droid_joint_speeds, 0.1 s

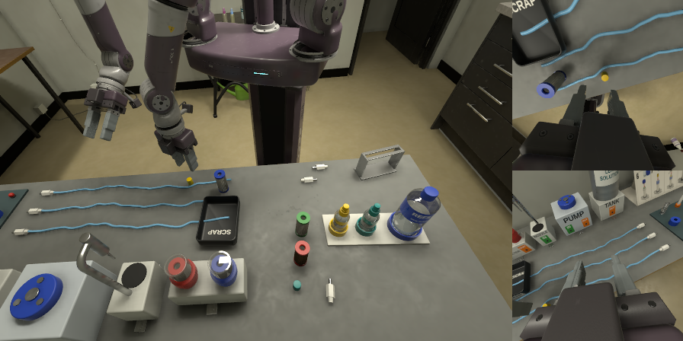R joints 33 16 56 106 -42 -55 2, 458 -299 200, 83 12 -54, 14 -99 -1, 47. L joints -38 41 34 77 1 28 34, 394 -76 102, -1 0 -100, -6 -100 0, 40. Torso joints 798. Base. Camera 730 337 596, -58 -32 -75, -41 91 -7

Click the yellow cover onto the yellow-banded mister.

[0.00, -0.01, 0.00, 0.01, 0.00, 0.00, 0.00, 0.50, -0.07, 0.29, -0.04, -0.24, -0.06, -0.02, 0.08, 0.58, 0.000, 0.000, 0.000, 0.00]
